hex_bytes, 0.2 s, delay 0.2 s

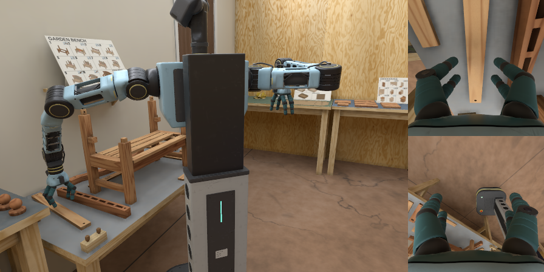R 388 237 1297, 0 100 0, 28 0 -96, 112, tips 19 -66 131, 19 66 131, -19 66 131, -19 -66 131. L -657 574 1041, 0 100 0, 59 0 81, 60, tips 18 38 131, 19 -38 131, -19 -38 131, -19 38 131. Base. Camera 648, -1 27 96, 100 3 0

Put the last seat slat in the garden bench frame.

80480380180080080000080080080080080080080080080080080080080980592780080080074F800800800800800800800800800800800800800800800
